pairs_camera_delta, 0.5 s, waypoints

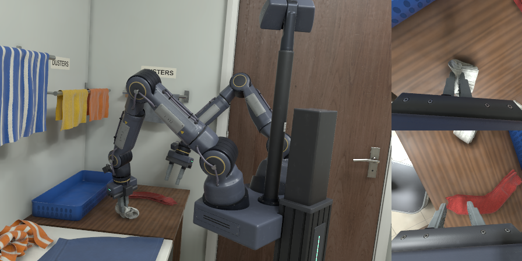R -103 218 1612, -34 94 -5, -88 -30 38, 44. L -282 304 1429, -2 93 36, 68 -25 69, 8. Base. Camera 552, 8 -99 -13

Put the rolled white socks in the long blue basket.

R: position x=+0 y=+0 z=+0 | L: position x=-1 y=-66 z=-15 rotation rx=+9.6 ry=-12.4 rz=+0.3 grip=-2 | base forward=+0 left=+0 turn_left=+0.0
